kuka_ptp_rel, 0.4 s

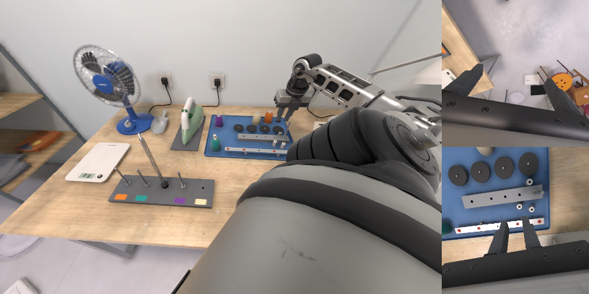R joints 117 120 -106 100 -106 91 30, 218 -628 172, 11 -13 -99, -77 -64 0, 25. L joints -18 128 29 93 126 -94 20, 400 367 396, 0 0 -100, 0 100 0, 110. Torso joints 445. Base. Head -51 45. Camera 91 -63 521, 44 -55 -71, -78 -63 0

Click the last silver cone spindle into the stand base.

R: PTP_REL {A1 0.18, A2 -1.90, A3 -1.36, A4 -14.45, A5 0.14, A6 -4.67, A7 -7.94}
